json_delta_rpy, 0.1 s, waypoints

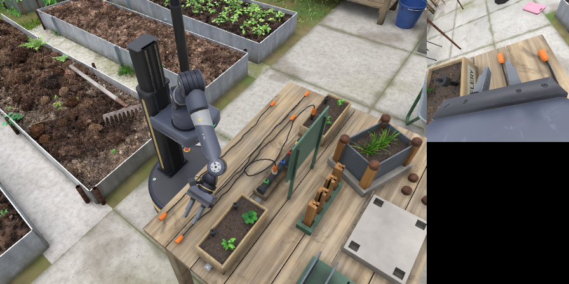R 505 -445 82, 2 -81 -58, -100 -1 -2, 35. Base. Camera 1018 -818 1220, -45 48 -75, 77 63 -6

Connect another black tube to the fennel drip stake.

{"arm": {"position": {"x": -2.5, "y": -10.0, "z": -16.6}, "rotation": {"roll": -0.1, "pitch": -1.3, "yaw": 0.2}}, "base": {"forward": -0.3, "left": -0.2, "turn_left": 0.0}}
